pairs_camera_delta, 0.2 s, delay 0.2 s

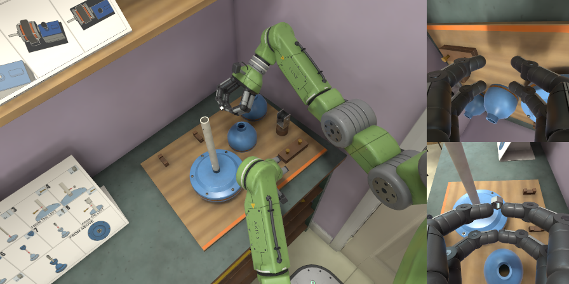R 37 -96 904, -58 77 26, -60 -62 51, 7, tips 18 -12 130, 18 12 131, -18 6 131, -18 -6 131. L 174 100 920, 30 8 95, -77 61 19, 30, tips 19 23 147, 18 -23 147, -18 -23 147, -18 23 147. Base. Camera 1786, -12 -56 -82

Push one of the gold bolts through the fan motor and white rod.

R: position x=+0 y=+0 z=+0 grip=-7 thumb thumb_x=+0 thumb_y=+2 thumb_z=-1 index index_x=+0 index_y=-4 index_z=-2 middle middle_x=+0 middle_y=-4 middle_z=-2 ring ring_x=+0 ring_y=+4 ring_z=-2 | L: position x=+53 y=-51 z=+35 rotation rx=+10.6 ry=+2.7 rz=+30.0 grip=-1 thumb thumb_x=+0 thumb_y=+0 thumb_z=+1 index index_x=+0 index_y=+0 index_z=+0 middle middle_x=+0 middle_y=+0 middle_z=+0 ring ring_x=+0 ring_y=+0 ring_z=+0 | base forward=+0 left=+0 turn_left=+0.0
